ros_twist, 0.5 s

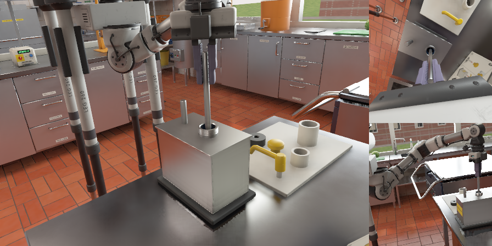R 774 -59 1195, 0 1 -100, 73 69 0, 12. Camera 1186 -376 1330, -77 49 -40, 56 83 -7

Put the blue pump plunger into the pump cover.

twist: {linear: {x: 0.000, y: 0.000, z: -0.146}, angular: {x: 0.00, y: 0.00, z: 0.00}}
gripper: {position: 0.000}
